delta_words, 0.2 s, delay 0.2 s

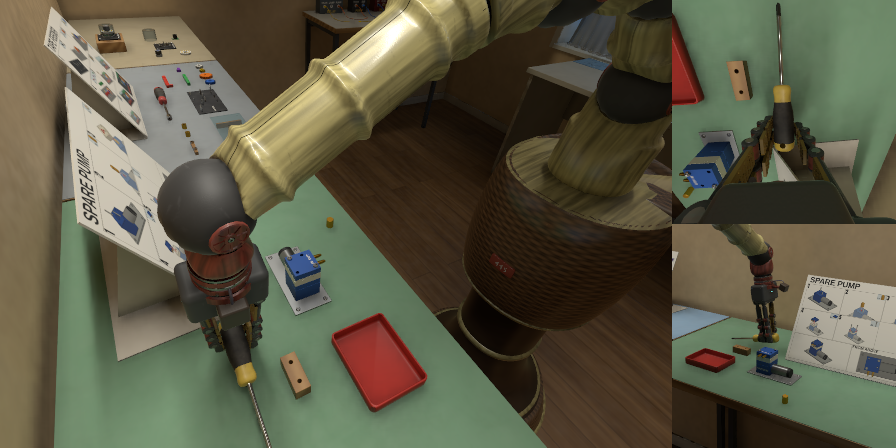R -119 470 283, -8 98 15, -89 0 -46, 32. Camera 533, 4 66 75, 100 -6 0

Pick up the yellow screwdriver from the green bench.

R right 9 up 51 near 9 tipaway 14 ccw 7 tipleft 8 close 6
